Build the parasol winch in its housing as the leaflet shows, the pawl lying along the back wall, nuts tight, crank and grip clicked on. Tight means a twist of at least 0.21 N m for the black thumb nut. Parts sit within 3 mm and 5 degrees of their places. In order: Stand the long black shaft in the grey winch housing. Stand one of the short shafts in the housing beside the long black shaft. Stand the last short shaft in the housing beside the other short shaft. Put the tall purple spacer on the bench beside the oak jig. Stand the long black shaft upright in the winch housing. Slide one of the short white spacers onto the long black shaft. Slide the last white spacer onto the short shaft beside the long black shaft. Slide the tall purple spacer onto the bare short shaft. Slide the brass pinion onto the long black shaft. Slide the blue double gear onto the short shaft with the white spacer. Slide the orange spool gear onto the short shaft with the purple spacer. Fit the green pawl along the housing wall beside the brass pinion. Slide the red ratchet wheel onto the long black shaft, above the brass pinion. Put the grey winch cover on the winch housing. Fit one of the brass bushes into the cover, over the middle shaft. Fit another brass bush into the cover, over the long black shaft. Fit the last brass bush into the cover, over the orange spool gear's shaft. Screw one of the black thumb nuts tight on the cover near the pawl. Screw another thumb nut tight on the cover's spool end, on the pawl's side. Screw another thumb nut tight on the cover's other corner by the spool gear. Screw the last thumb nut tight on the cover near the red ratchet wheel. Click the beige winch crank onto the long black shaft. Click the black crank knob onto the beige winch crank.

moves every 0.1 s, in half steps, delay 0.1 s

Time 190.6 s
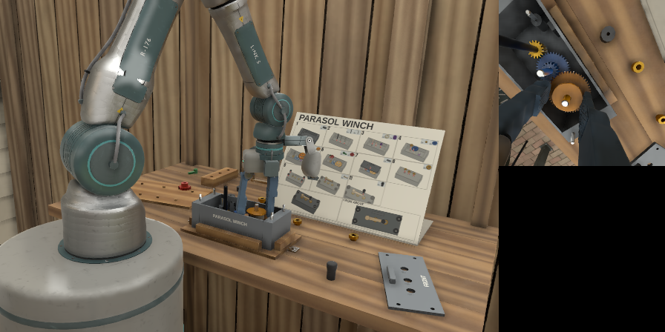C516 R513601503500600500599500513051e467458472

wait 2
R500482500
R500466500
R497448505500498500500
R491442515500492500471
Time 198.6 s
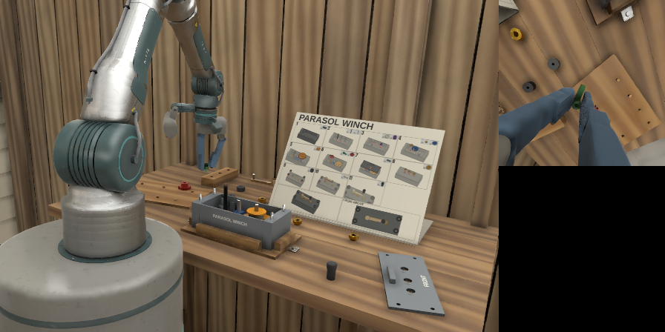C516 R468594572496600500404496471014e450468504

R527478396497456500500
R528478398497456500500
R527478399499456498500
R527476399499456498500
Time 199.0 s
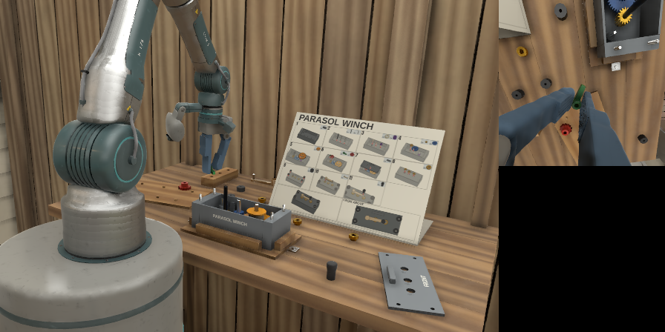C516 R474590550497600499419497441014e450460489

R528476401496458498500
R525480410496462498500
R519484425497468500500
R514488447499476498500
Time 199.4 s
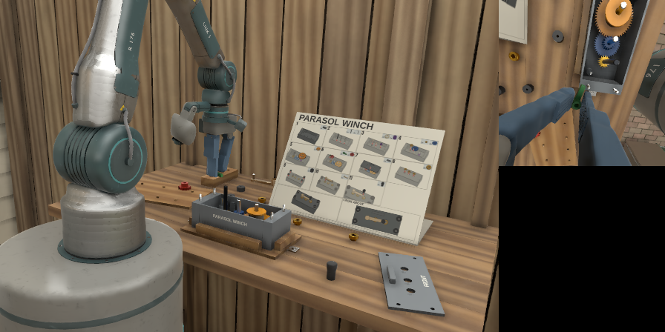C516 R479585530498600498440497420014e447454474

R509492470499486498500
R504494486
hold
hold
